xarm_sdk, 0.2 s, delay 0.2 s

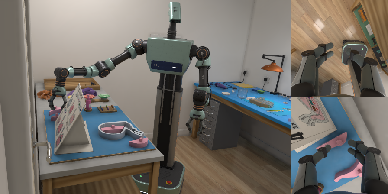R 568 -607 93, 21 0 -98, 15 -99 3, 42, tips 0 -30 145, 12 29 147, -12 29 147. L 444 280 55, 0 0 -100, 0 -100 0, 30, tips 0 24 146, 12 -23 147, -12 -23 147. Base. Camera 1942 367 691, -92 -26 -29, -29 95 8
right.set_servo_cartesian([568.1, -606.9, 92.8, 178.0, -11.8, 9.2])
right.set_gripper_position(283)
right.move_thumb(0.0, -30.0, 145.4)
right.move_index(11.5, 29.2, 146.6)
right.move_middle(-11.5, 29.1, 146.9)
left.set_servo_cartesian([443.9, 280.4, 55.5, -180.0, 0.1, 0.0])
left.set_gripper_position(203)
left.move_thumb(0.0, 24.3, 145.7)
left.move_index(11.5, -22.9, 146.8)
left.move_middle(-11.5, -22.9, 146.8)
base.move(0.0, 0.0, 0.0)

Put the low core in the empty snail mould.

right.set_servo_cartesian([567.8, -607.2, 89.5, 177.9, -11.8, 9.2])
right.set_gripper_position(269)
right.move_thumb(0.0, -27.9, 145.4)
right.move_index(11.5, 27.1, 146.7)
right.move_middle(-11.5, 26.8, 146.9)
left.set_servo_cartesian([443.8, 280.4, 55.3, -180.0, 0.1, 0.0])
left.set_gripper_position(199)
left.move_thumb(0.0, 24.9, 146.2)
left.move_index(11.5, -22.6, 147.0)
left.move_middle(-11.5, -22.6, 147.0)
